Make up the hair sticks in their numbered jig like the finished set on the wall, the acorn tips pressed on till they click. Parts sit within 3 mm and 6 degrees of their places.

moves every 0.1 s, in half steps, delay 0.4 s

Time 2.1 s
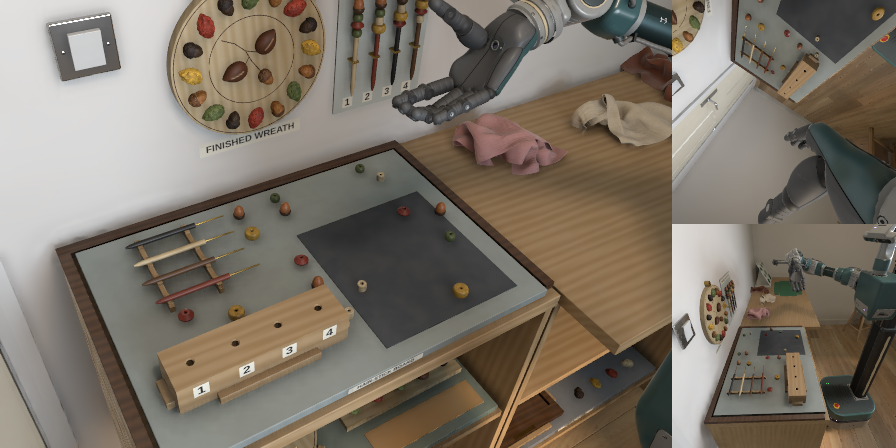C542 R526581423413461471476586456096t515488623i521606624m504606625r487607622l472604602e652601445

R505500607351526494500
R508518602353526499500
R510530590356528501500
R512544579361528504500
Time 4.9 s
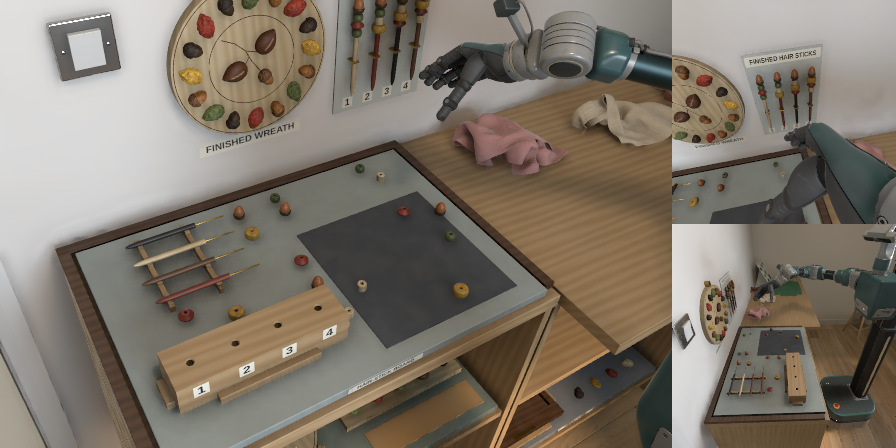C542 R546631477433574494491501600096t515488623i521606624m504606625r487607622l472604602e661612443

B502517563
B502519571
B502521575
B502521574
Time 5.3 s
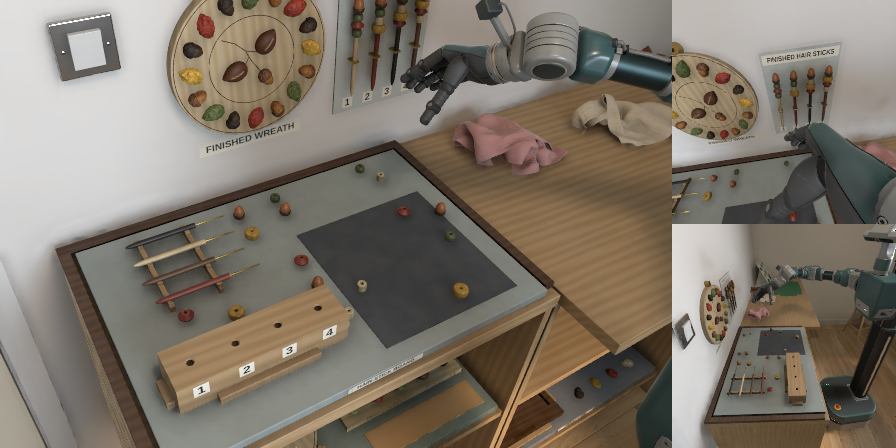C542 R531631470434574488483501599096t515488623i521606624m504606625r487607622l472604602e648612445

B502519570
B501517562
B501513551
B501510535
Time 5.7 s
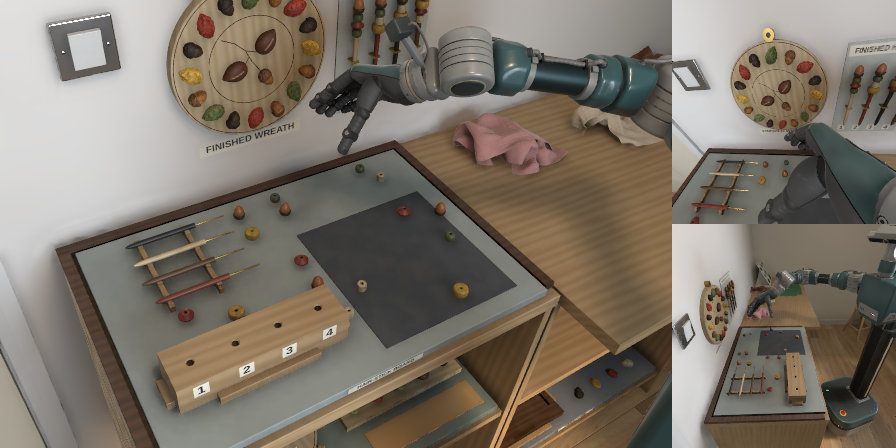C542 R495631446438574475463500593096t515488623i521606624m504606625r487607622l472604602e616611446

B501505519
hold
hold
hold
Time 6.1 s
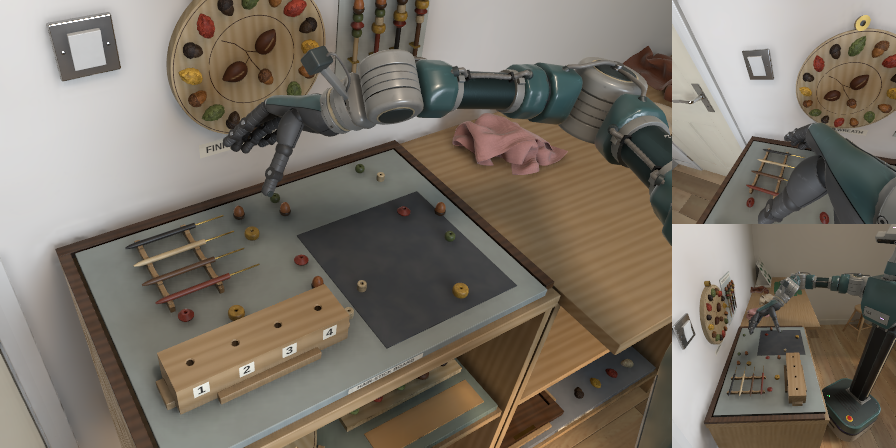C542 R473631424442574466449500586096t515488623i521606624m504606625r487607622l472604602e593611442

hold
hold
R500500497
R501510499e500512500
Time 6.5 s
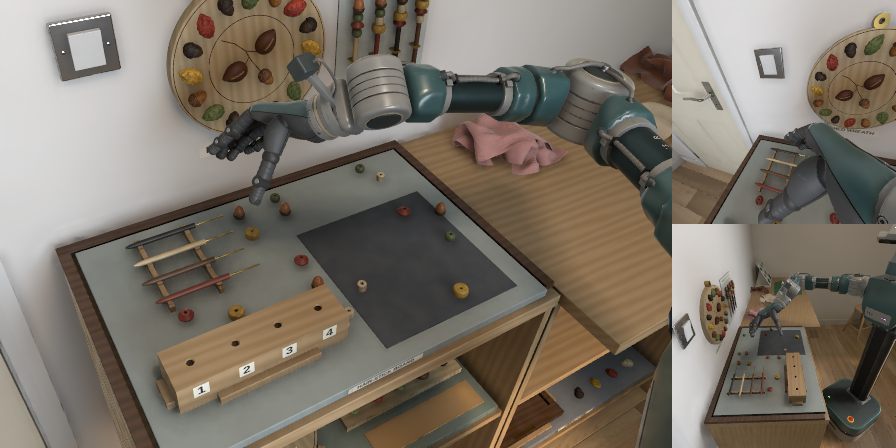C542 R472631423443574465449501586096t515488623i521606624m504606625r487607622l472604602e591611442

R503526497e500528500
R501544496e500546500
R500550497e500554500
R500554497e500556500
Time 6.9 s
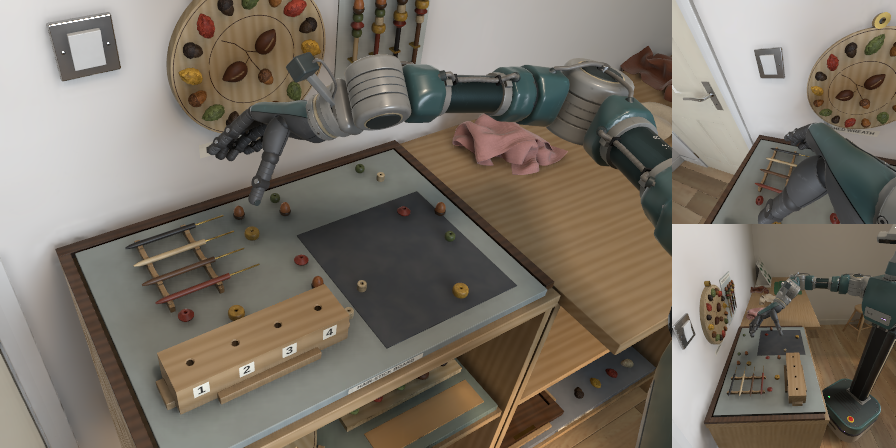C542 R472631423443574465449500586096t515488623i521606624m504606625r487607622l472604602e591612442

R500552497e500552500
R501542496e500546500
R503524497e500530500
hold
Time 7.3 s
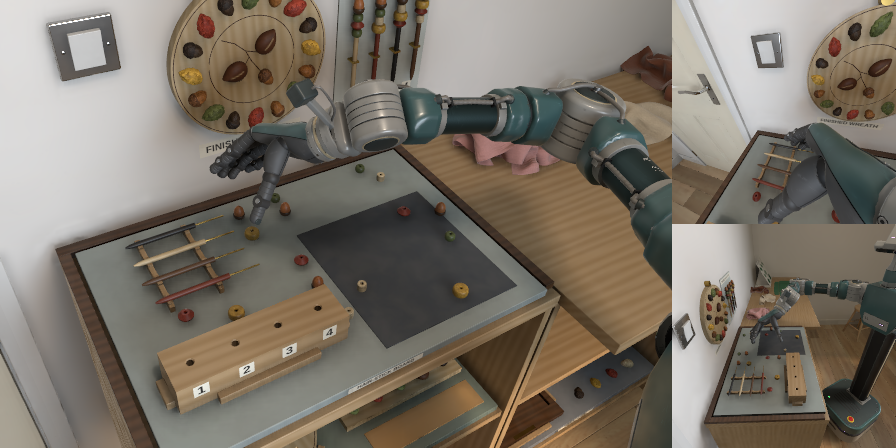C542 R472642423443574465449501586096t515488623i521606624m504606625r487607622l472604602e591622442

hold
R500500497
hold
hold
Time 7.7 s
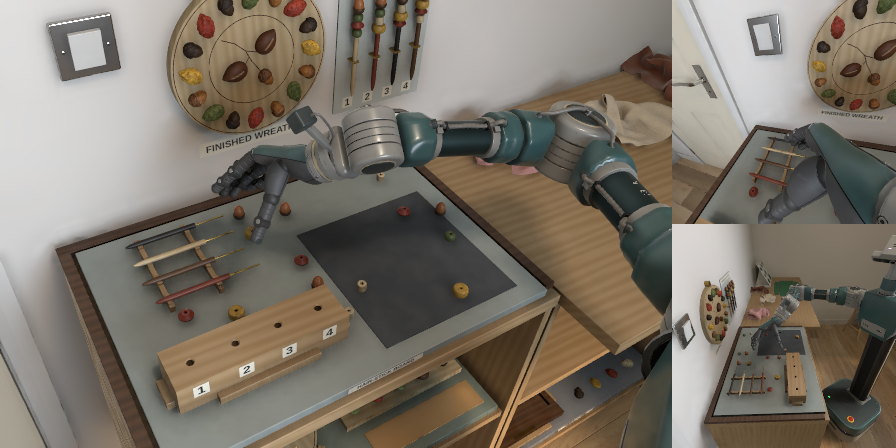C542 R472648423443574465449501586096t515488623i521606624m504606625r487607622l472604602e591629442

hold
Ri501500500r500494501l500499501
Ri502500500m501500500r500467498l502482507
Rm502500500r502438474l505451500
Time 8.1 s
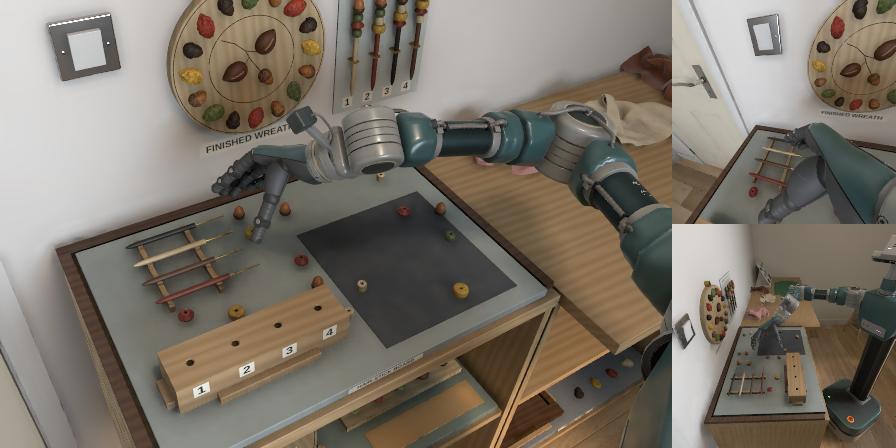C542 R472648423443574465449500586096t515488623i521606624m504606625r487607622l472604602e591628442

Ri502500500m502500500r502444453l507437474
Rr503468451l505455454
Rr502492471l503483458
hold
Rr500500498l501500496
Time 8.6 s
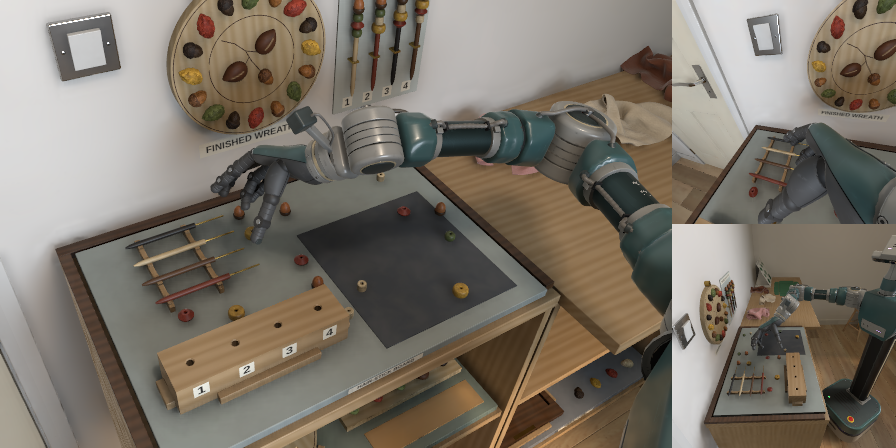C542 R472648423443574465449500586096t515488623i523606624m506606625r488547599l476556603e591629442

R499502499t500505501i500492501m500495500r500501496l501500498
R492508503t500510501i500486501m500489500
R486516506t500511501i500486501m500488500
R482522511t500513500i500489500m500488500
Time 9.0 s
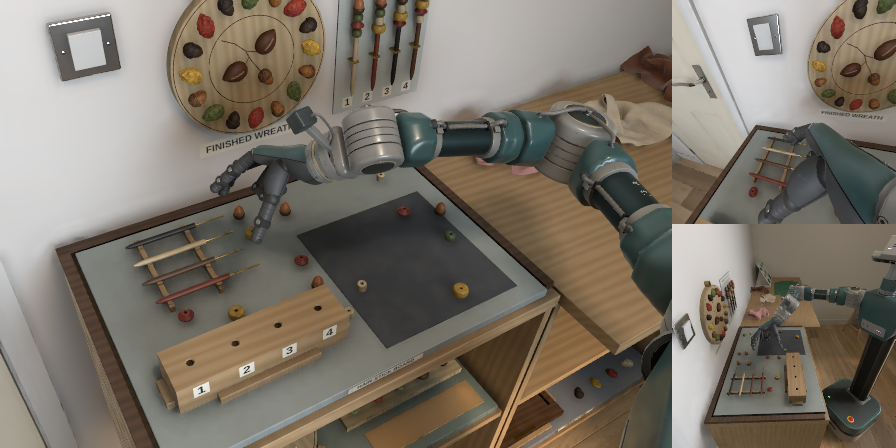C542 R472648423443574465449500586096t515488623i524605624m506606625r490539570l479539561e591629442

R481526512t500512500i500489500m500488500
R477528514t500513500i500489500m500488500
R475530515t500514500i500489500m500488500
R471532517t500512500i500488500m500488500
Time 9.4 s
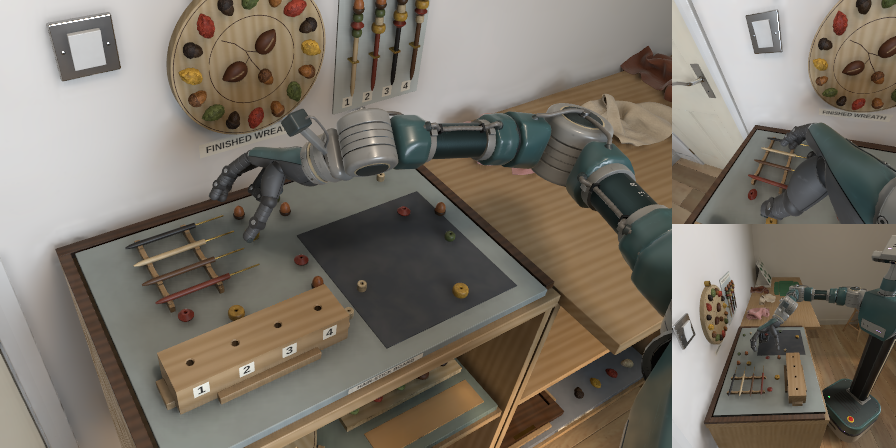C542 R469651425443574465449501586077t515500624i524590626m506594625r490540567l479539560e590630442

R471534517t500510500i500488500m500488500
R470534518t500509500i500487500m500488500
R470536518t500509500i500494500m500489500
R471536520t500509500i500495500m500495500
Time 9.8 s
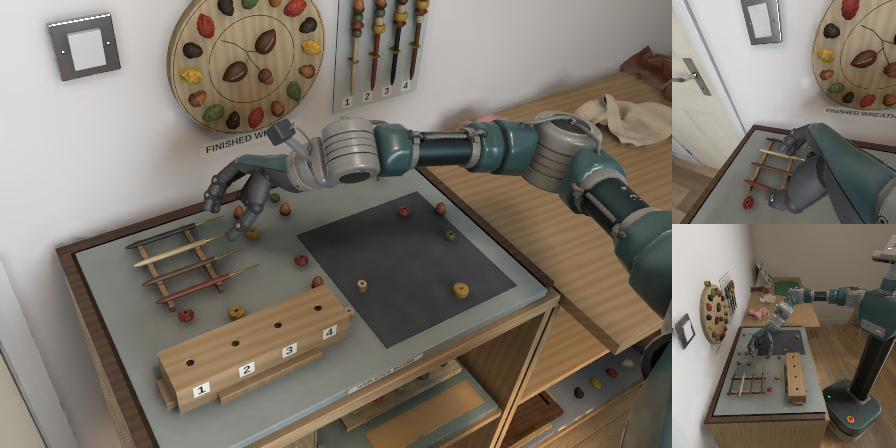C542 R464657428443574465448501586046t515516624i524576626m506579625r490540566l479539560e586633441

R470536518t500503500m500496500
R471534520t500504500e474508490
R470532518t500503499i500497499m500497499r500500499l500500499
R473528518t500501500i500500499m500499500
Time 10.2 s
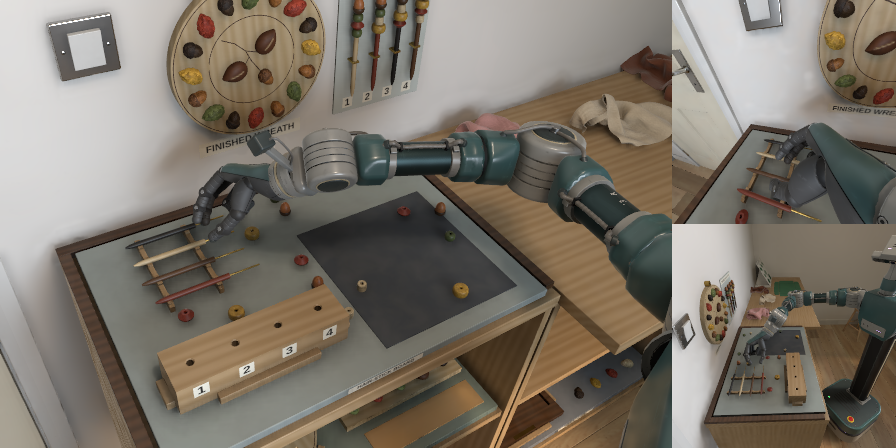C542 R458664432443574465448501586024t515526624i524565626m506565625r490540566l479539560e581636439

R475528515t500501500
R479524514
R481522512i500501501
R482518511l500500501
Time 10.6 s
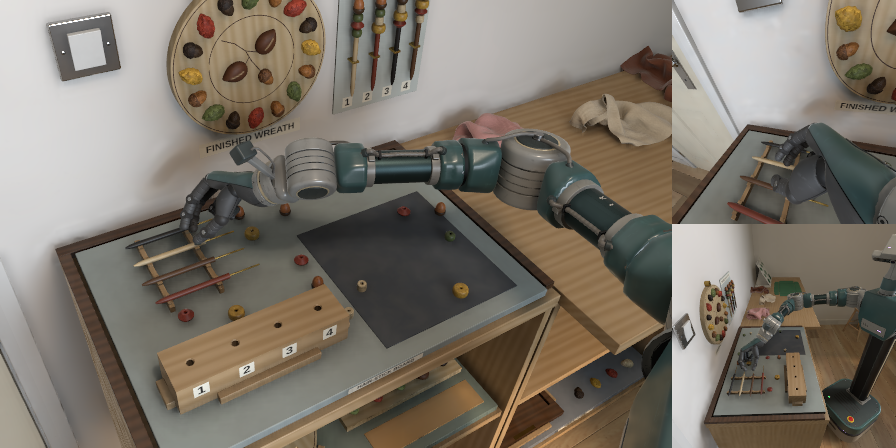C542 R451671437443574465448501586017t515530624i524562625m506563625r490540566l479539559e576638437

R483514509
R486512506
R489508503
R496504502
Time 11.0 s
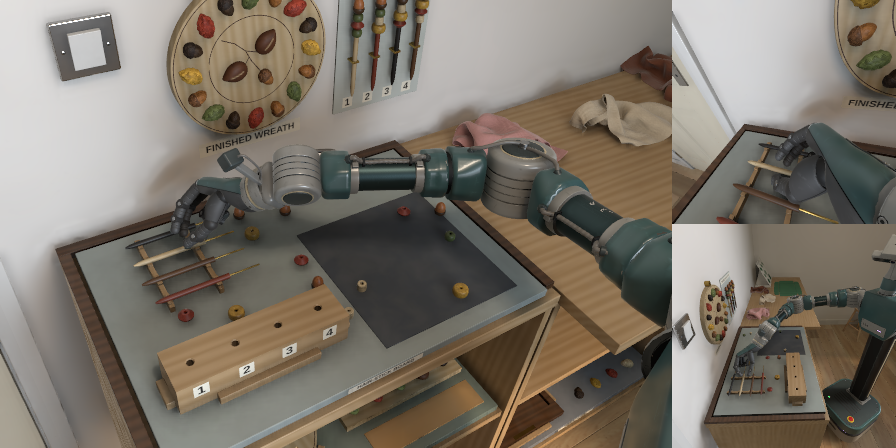C542 R447676440443574465448501586018t515530624i524564626m506563625r490540566l479539559e571640435

hold
hold
hold
hold
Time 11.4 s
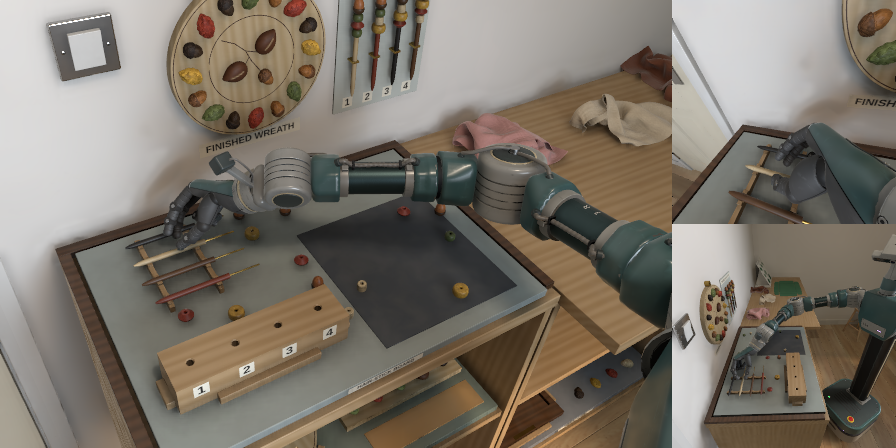C542 R444678442443574465449501586018t515530624i524564626m506563625r490540566l479539560e569641433

hold
R503498494
hold
hold
R501498499
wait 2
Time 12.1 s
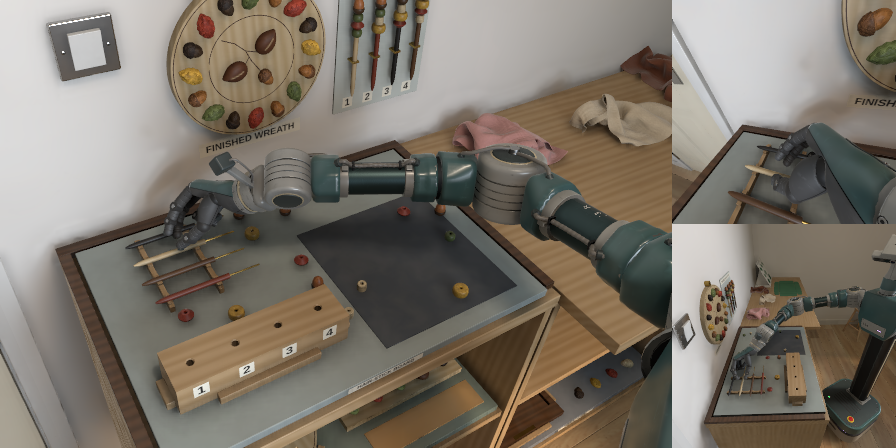C542 R445678441443574465449500586018t515530624i524564626m506563625r490540566l479539560e569641433

R501510499
R501524499
R500532497
R500528497t500502500i500496500m500497500
R500518497t500505500i500493500m500495500
R503512497m500495500
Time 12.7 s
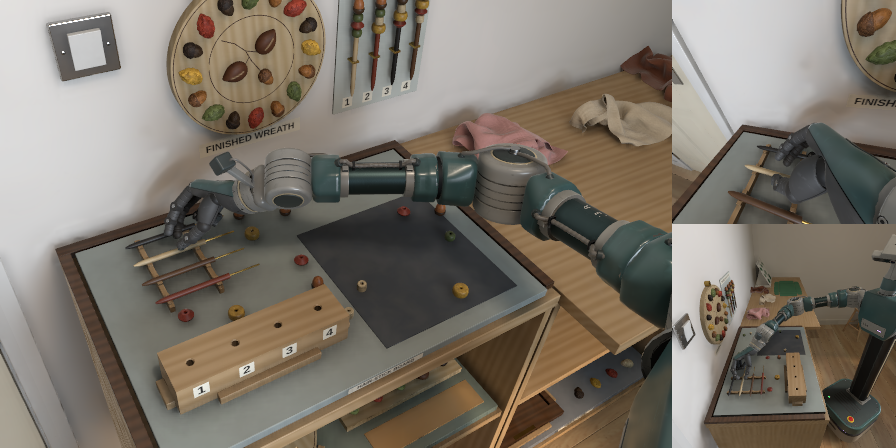C542 R445680442443574465449501586018t515530624i524564626m506563625r490540566l479539560e569642433

Rt500504500i500493500m500495500
R503502497t500504500i500493500m500495500
Rt500504500i500493499m500494500
Rt499500500i499498499m500494500
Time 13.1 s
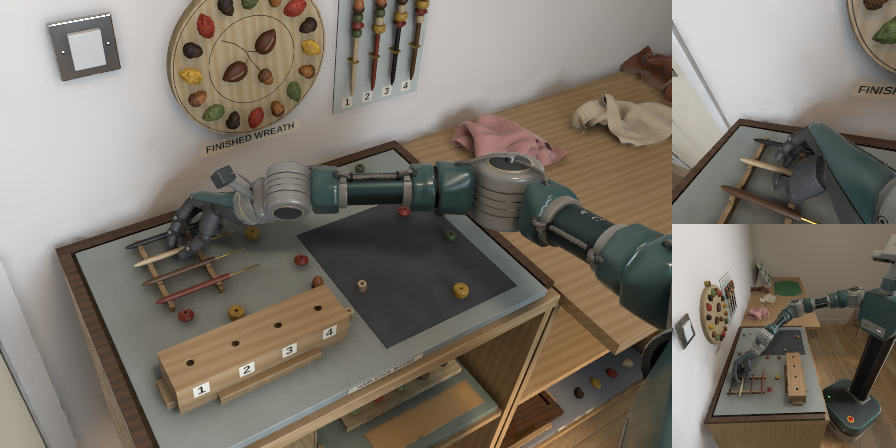C542 R445685442443574465449501586012t515533624i524559626m506560626r490540566l479539560e569644432

Rt500503499i499494498m500499499
Rt500508498i498493498m500499499r500500499l500500499
Rt501513496i498491497m500498498r500500497l501500497
Rt501514495i497490497m500497498
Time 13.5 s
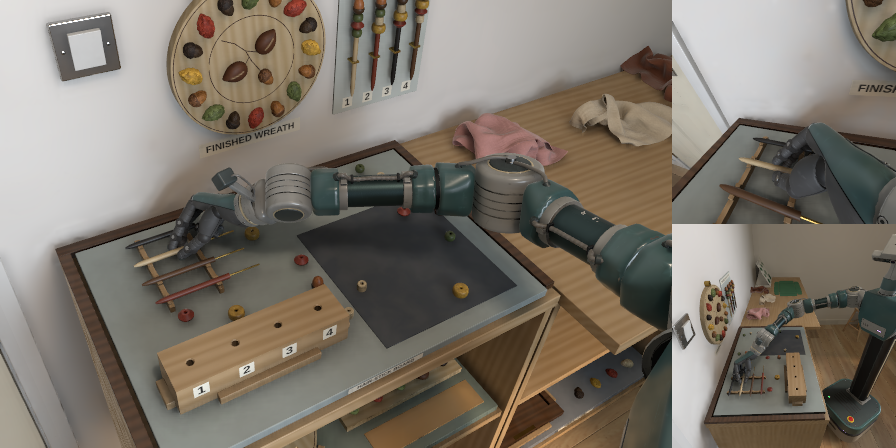C542 R445685442442574465449500586004t515535625i525554627m506554626r490540566l479539560e569645433

Rr500500497
Rr500500497l501500497
R500500497501500499500t501512496
Rr500500497
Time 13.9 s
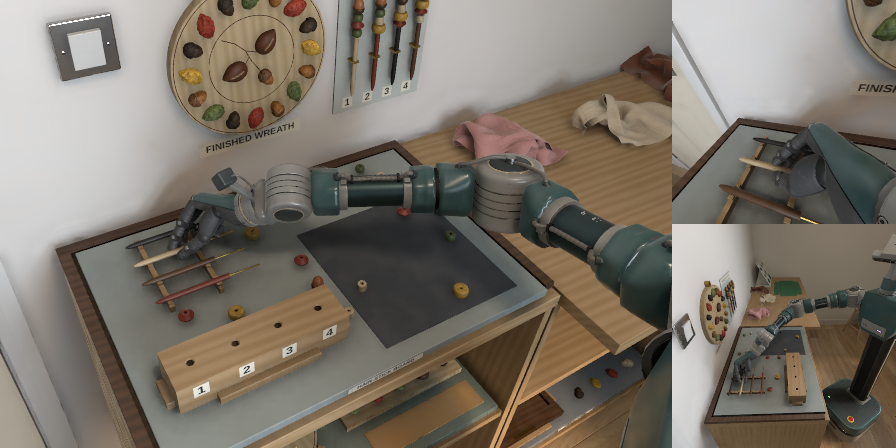C542 R445685442442574465449500586003t515536625i525554627m506553625r490540564l479539558e569645433

Rr500500497l500500498
R501500496500500500500
R501498496
R501490496r499501498l500501498e499490501
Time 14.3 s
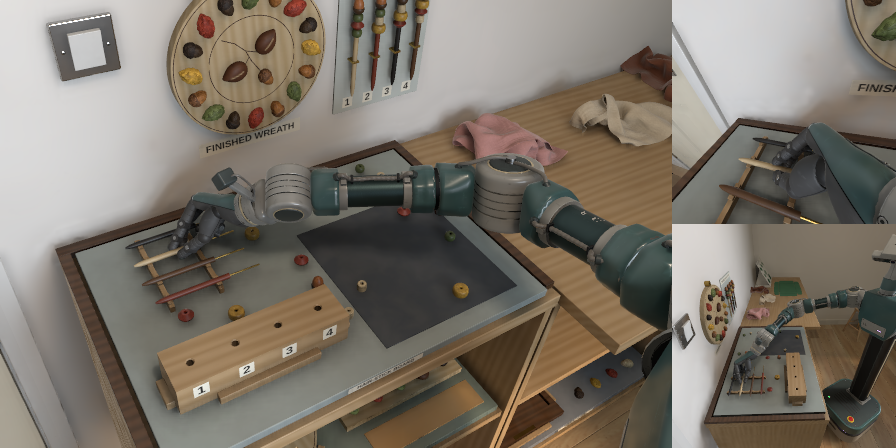C542 R445685442443574466449500586002t515536624i525553627m506553625r491540561l480539555e569644432

R501472493e499480504
R501450490503498497500
R502436480512494492500t501509498i498493498m500499500r500502499l500501499
R504432469523490483500t502509497
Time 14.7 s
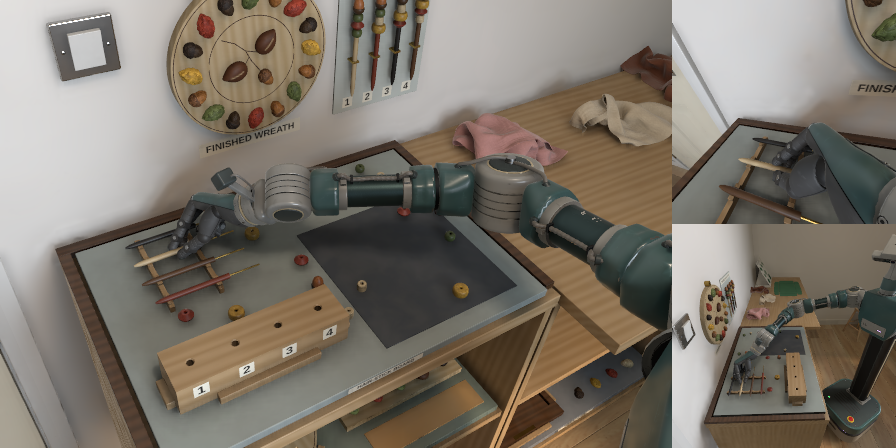C542 R445685442442574466449501586002t515536624i525553627m506553625r491540558l479539553e569644433

R505438459530488479500t502510497l500501500
R505446453531486477500t502512496l500501500
R506456452530486479500
R508462453529486477500t503511497i498495498
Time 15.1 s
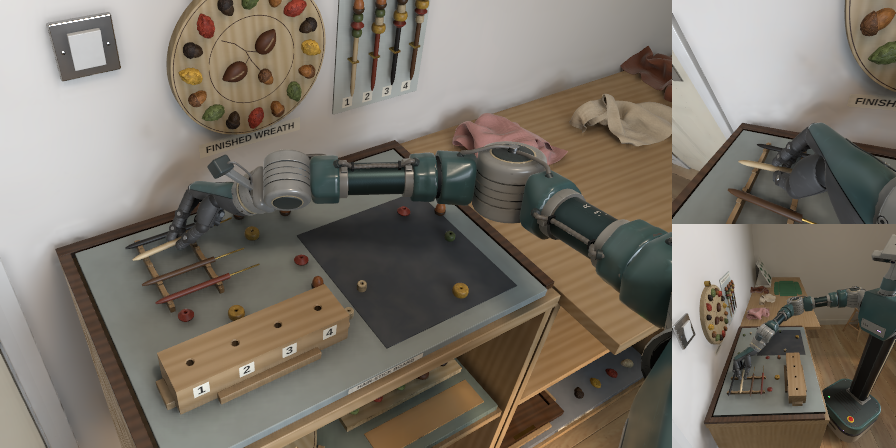C542 R445676440446578468447498585003t515535625i525552626m506553625r490541556l479540551e568637434

R506468454530486476500e472458486
R505468453531486477500e468458482
R506472452530486479500e471464482
R506476452530488479500e471466479
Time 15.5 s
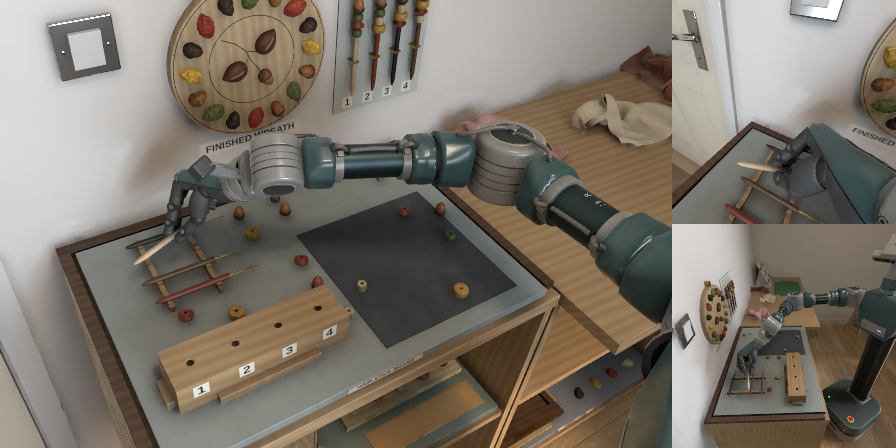C542 R447666431461590482438489578003t514535625i525552626m506554625r490542556l478542551e564629432

R506478452530488479500
R506480452530486476500
R506480452530486476500
R506484452530486479500
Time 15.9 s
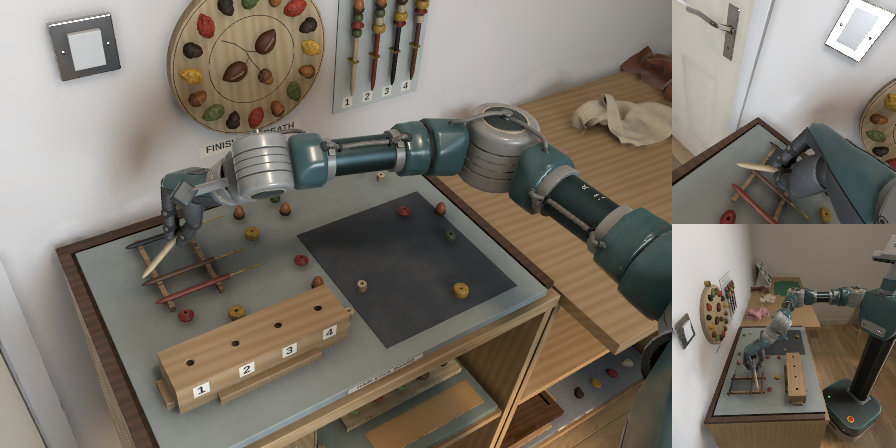C542 R449661423477597499429484569003t514535625i524551626m506553625r490542556l478542551e558621429

R506486449530486479500
R509488449529486477500
R507486447530488476500
R509490446531488477500e465472458
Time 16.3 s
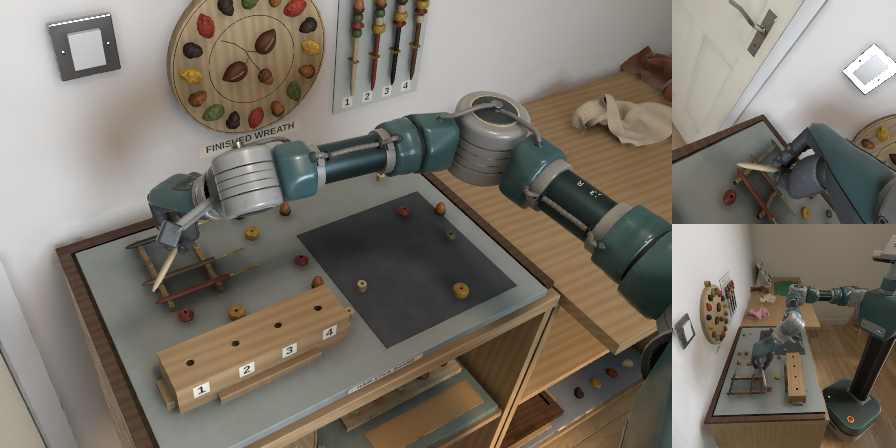C542 R451657414492598519420482558003t514535625i524551626m506553625r490542556l478542551e551615423

R509490446530486479500e468470458
R510494444530486479500t504512496i499497499
R510496441530486479500
R511498437531488477500
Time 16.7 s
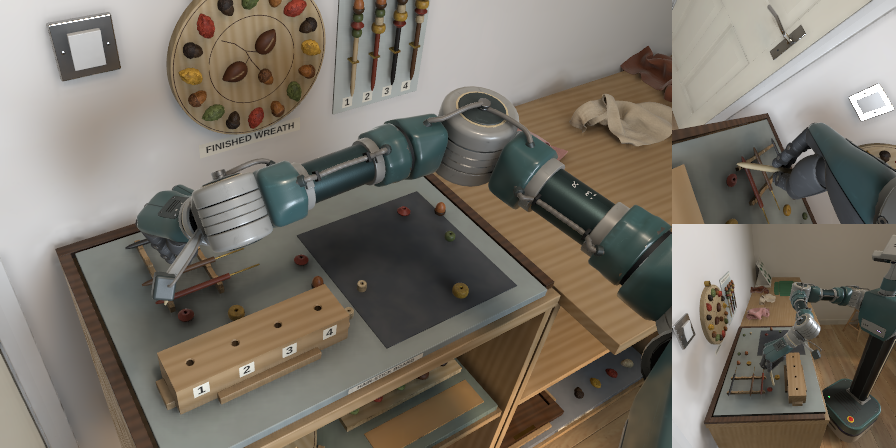C542 R453654405504592539413484546003t514535625i524551626m506553625r490542556l478542551e544609415

R514500431530488476500
R515504427529488477500
R514510434520490483500
R513512444512494492500
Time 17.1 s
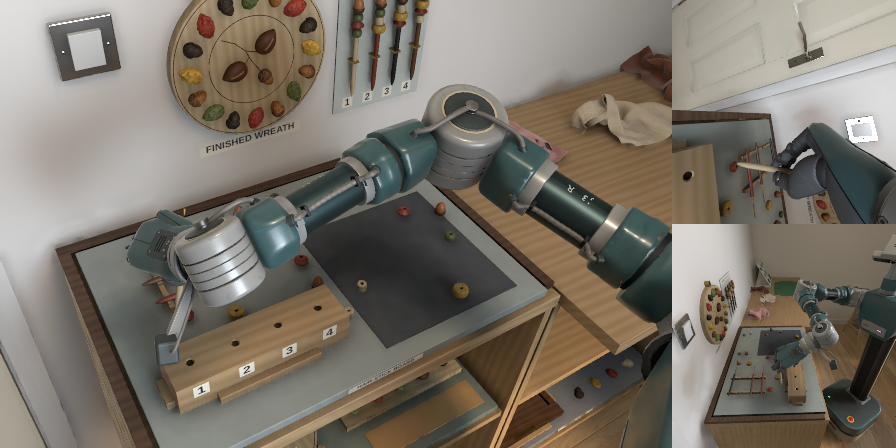C542 R455653395512580559407489534003t515535624i524552626m506554625r490542556l478542551e538605406

R510510466
hold
hold
hold
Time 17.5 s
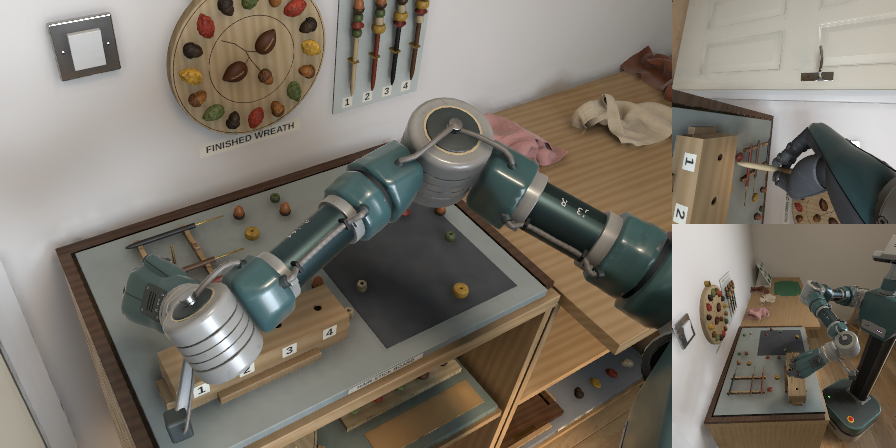C542 R458654382517566573403496526003t515535624i524552626m506554625r490542556l478542551e532604396

hold
R501506499495500506500
R501512499491500513500
R501518499e503508511
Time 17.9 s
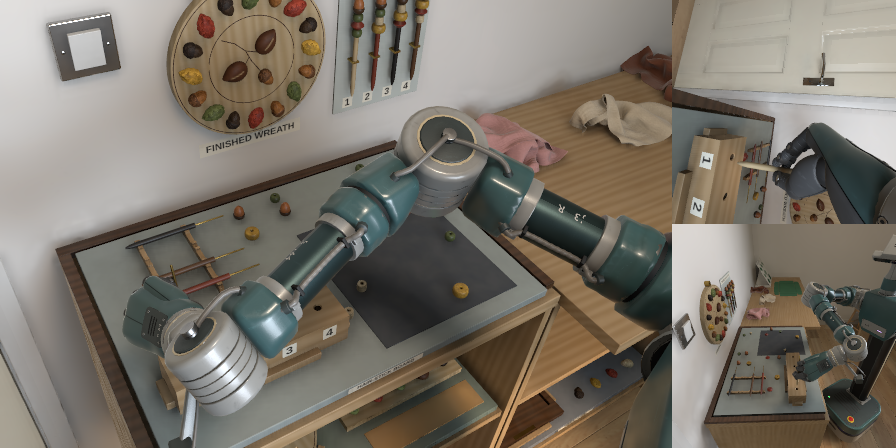C542 R458655379517565574403496525003t515535624i524552626m506554625r490542556l478542551e532605395

R501522499e499508501
R500526497e497514500
R500528497e496516499
R501518499
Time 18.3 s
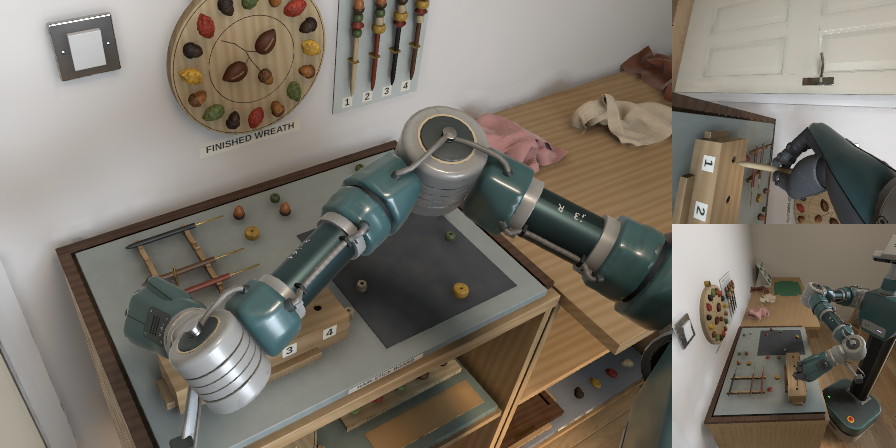C542 R458656379513569571404492526003t515535624i524552626m506554625r490542556l478542551e532606398

hold
hold
hold
hold
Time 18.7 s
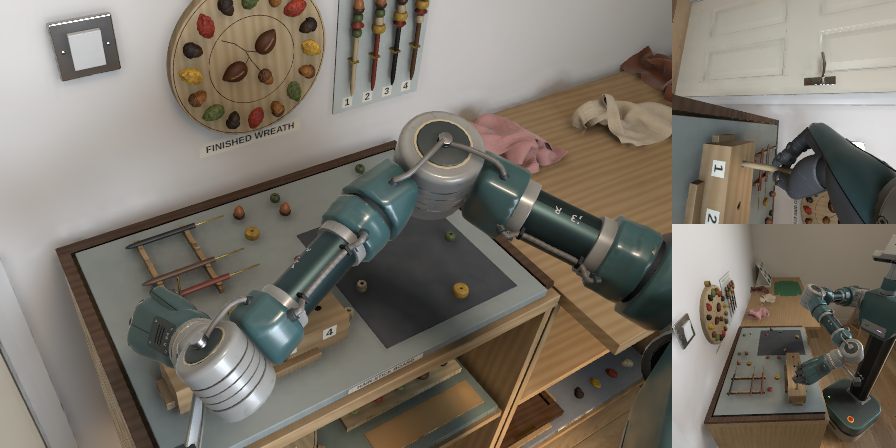C542 R458662379513569571404492526003t515535624i524552626m506554625r490542556l478542551e532608397

R501514499
R501528499
R501534499
R501528499t502508498i499496499
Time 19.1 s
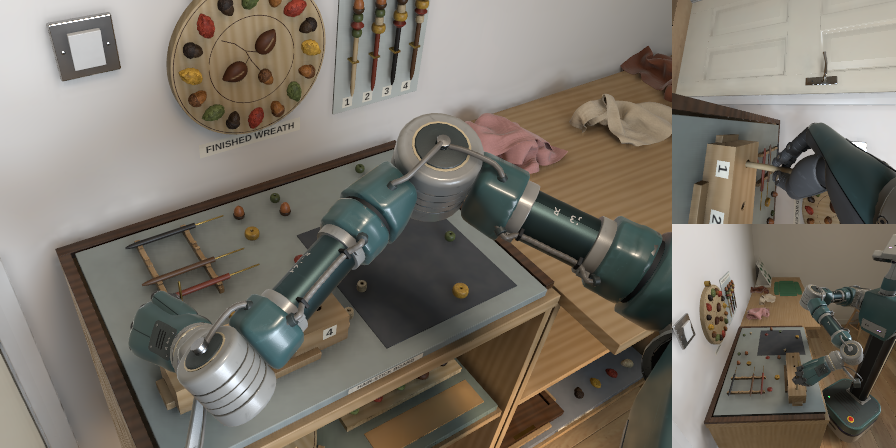C542 R458662379513569571404492526003t515535624i524553626m506554625r490542556l478542551e532608397

R501518499t501503500i500499500m500499500
R501508499t500499500i500501500m500501500
Rt500499500
Rt500498499i500502500m500502499
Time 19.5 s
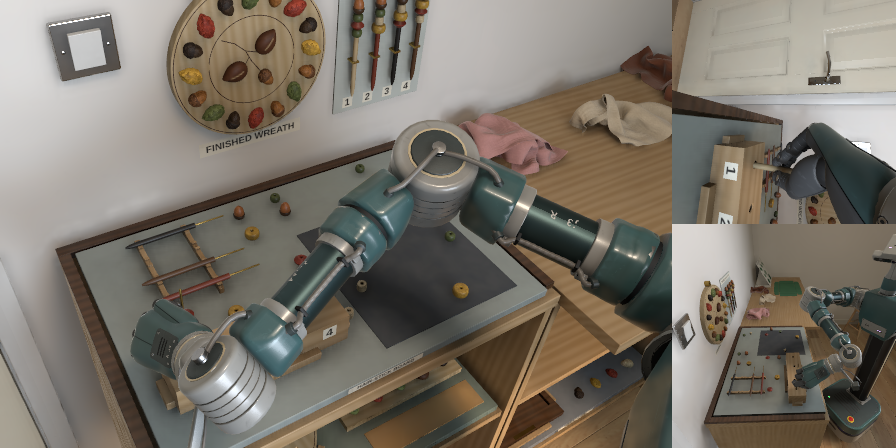C542 R458667379513569571404492526003t515536624i524553626m506554625r490542556l478542551e531611397

Rt500498500i501507502m500503500
Rt500495499i500509501m500507500r500499501l500499501
Rt500493500i501516499m500509501r500499504l500498504
Rt500496500i499510498m500507500l500499503
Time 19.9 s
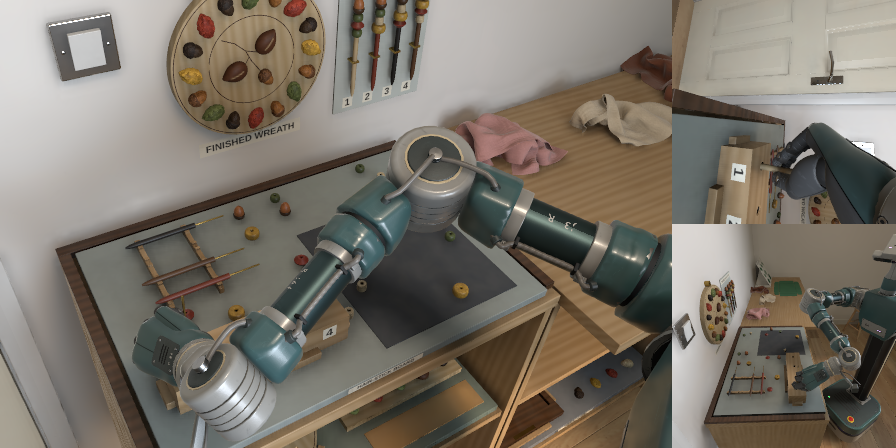C542 R458669379513569571404492526005t515533625i524553626m507555625r490542556l478542551e531612397

Rt500499500i500506498r500499507l501498503
Rt500503500i500500499m500500499l501499504
R498488482t500501500i500500499m500502500r500499505l501499504
R495472461e489506479
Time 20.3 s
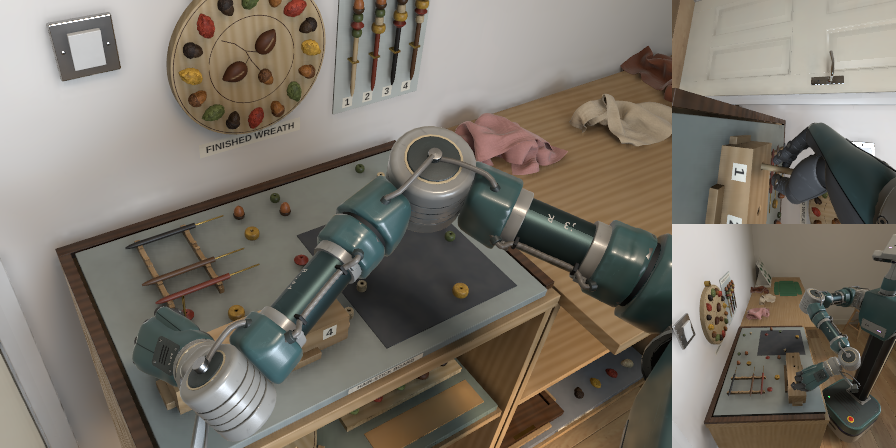C542 R458669379513569571404492526019t515528624i524562628m507562625r490541559l478540554e531612397

R495444455499504504500t500499500i500501500l500500502e490490475
R497418470496510507500e496466478
R506414511493520510500
R518430557491528513500
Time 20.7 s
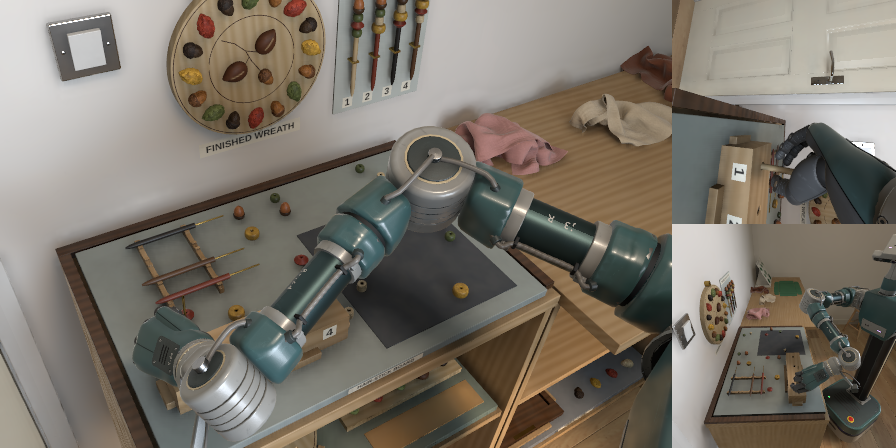C542 R458668378513569571404492525021t515529624i524565625m507565625r490540565l479539558e530612395

R523458591488532516500
R523476599488534516500
R524492595488534516500e531504552
R523500588488534516500e531506547
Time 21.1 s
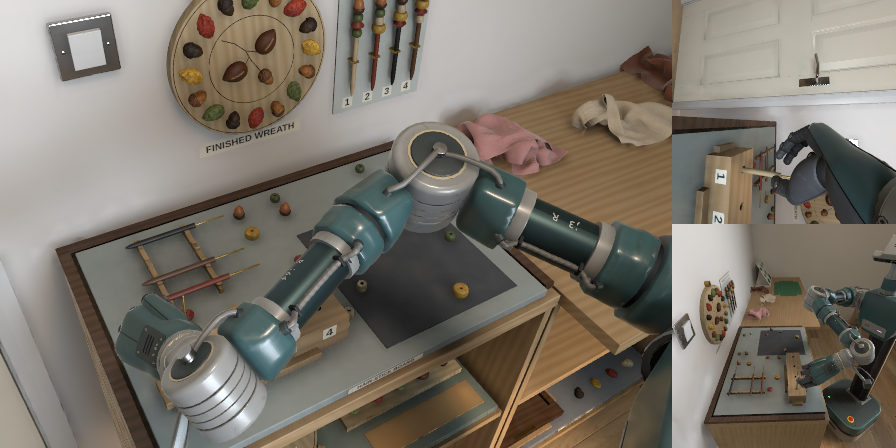C542 R458653375516572567407488535023t515528624i524566626m507566625r490540566l479539559e531606395

R521504584488534516500e529510542
R520506583488534516500
R521508581490534517500
R519510580490534517500
